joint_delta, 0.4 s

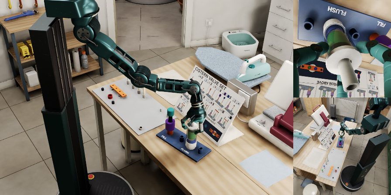R joints 1 41 48 -20 -72 -128, 598 -16 152, -16 19 -97, -63 74 24, 52, tips 0 -34 152, 30 17 153, -30 17 152. Torso joints 836. Base. Camera 620 -1556 1431, -14 80 -58, 99 16 -1

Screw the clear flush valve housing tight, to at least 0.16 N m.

R496526447446321968485t500512497i484491494m515491494 B500500500
